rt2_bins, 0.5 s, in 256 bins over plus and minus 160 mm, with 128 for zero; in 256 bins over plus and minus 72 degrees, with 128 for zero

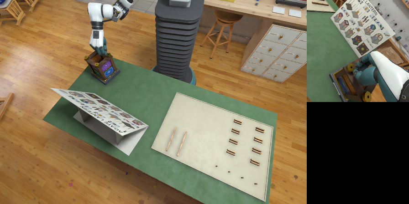R 497 -378 169, 1 0 -100, 99 10 1, 0, tips 22 47 119, 23 55 124, 5 44 118, -10 43 56, -22 42 51. Base. Camera 1091 93 823, -45 -14 -88, -23 97 -4

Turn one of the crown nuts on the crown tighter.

0 129 128 127 128 128 128 255 128 128 128 128 127 128 128 126 128 128 128 128 128 128 128 128 128 128
